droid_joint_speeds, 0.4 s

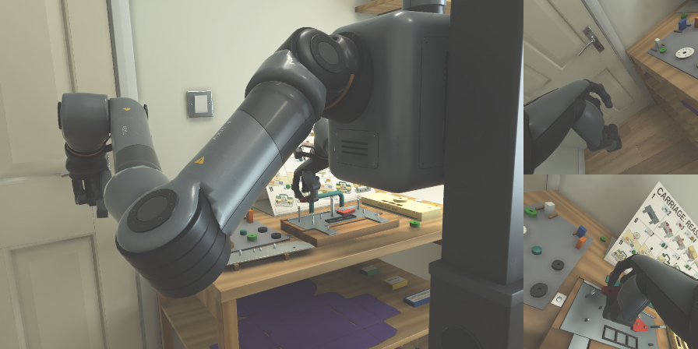R joints 39 46 -67 129 15 -93 89, 477 -60 80, 2 0 -100, 99 -13 2, 8, tips 16 29 108, 25 61 109, 6 45 64, -14 42 57. L joints -28 48 33 133 58 -75 8, 402 469 151, 1 -1 -100, -100 0 -1, 19, tips 17 -22 107, 26 -71 109, 6 -44 75, -13 -41 67. Torso joints 678. Base. Camera -416 546 356, 87 -46 -18, -47 -88 -4

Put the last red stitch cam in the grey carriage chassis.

[-0.17, -0.02, -0.11, -0.06, -0.23, -0.05, 0.24, 1.00, 0.002, -0.006, 0.001, 0.001, 0.008, 0.004, 0.000, 0.000, 0.000, 0.000, 0.002, 0.000, 0.00, 0.00, 0.00, 0.00, 0.00, 0.00, 0.00, 0.80, 0.000, 0.000, 0.000, 0.000, 0.000, 0.000, 0.000, 0.000, 0.000, 0.000, 0.000, 0.000, 0.000, 0.000, 0.000, 0.000]
